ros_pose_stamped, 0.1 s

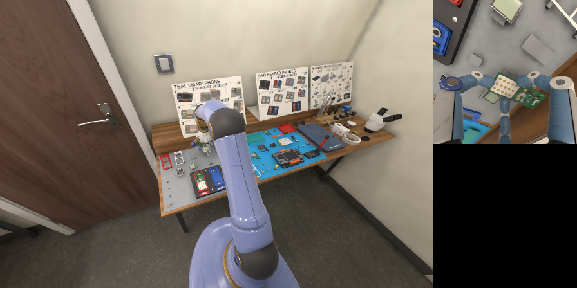R 593 -9 42, -1 -1 -100, 100 10 -1, 41, tips 0 -27 133, 25 14 133, -26 15 133. Base. Camera 18 124 648, 68 -23 -69, -32 -95 0
pose: {position: {x: 0.5929, y: -0.0085, z: 0.0419}, orientation: {x: 0.671, y: 0.741, z: -0.005, w: 0.001}}
gripper: {position: 0.0412}
thumb: {thumb_x: 0.0000, thumb_y: -0.0272, thumb_z: 0.1331}
index: {index_x: 0.0250, index_y: 0.0141, index_z: 0.1326}
middle: {middle_x: -0.0258, middle_y: 0.0152, middle_z: 0.1329}
base: {forward: 0.0000, left: 0.0000, turn_left: 0.000}

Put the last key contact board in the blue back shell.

pose: {position: {x: 0.5567, y: -0.0088, z: 0.0527}, orientation: {x: 0.678, y: 0.735, z: -0.013, w: -0.006}}
gripper: {position: 0.0262}
thumb: {thumb_x: 0.0000, thumb_y: -0.0229, thumb_z: 0.1311}
index: {index_x: 0.0199, index_y: 0.0112, index_z: 0.1306}
middle: {middle_x: -0.0203, middle_y: 0.0121, middle_z: 0.1308}
